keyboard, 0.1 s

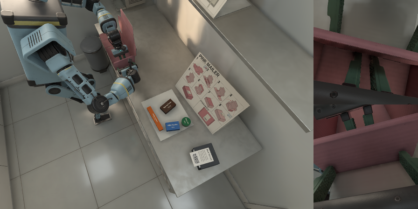R -231 1045 818, -40 48 78, 89 1 45, 110. L -243 1053 855, 23 88 -41, -88 1 -47, 15. Base. Camera 1071, 0 90 43, 100 0 0

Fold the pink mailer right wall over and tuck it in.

R> d2 r10 s4 i1 j1
